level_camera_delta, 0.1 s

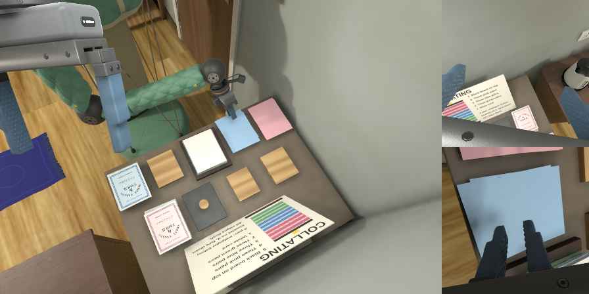R 61 979 536, 35 88 -33, 44 -46 -77, 20. L -153 268 115, 11 69 -72, -97 21 6, 110. Base. Camera 1859, 2 93 38, 100 -2 0

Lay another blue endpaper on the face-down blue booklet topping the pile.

R490497520470506493500 L500500500500500500500 B500500500
